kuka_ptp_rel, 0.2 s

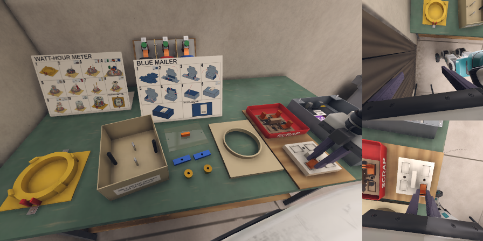R joints 94 121 -95 120 -92 90 -79, 208 -542 69, 0 0 -100, -98 20 0, 19. L joints 150 -8 74 97 27 98 76, 138 507 412, 0 0 -100, 0 -100 0, 128. Torso joints 375. Base. Head -20 44. Camera 147 -28 488, 68 -25 -69, -34 -94 0

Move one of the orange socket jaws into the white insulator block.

R: GRIP(31.2)
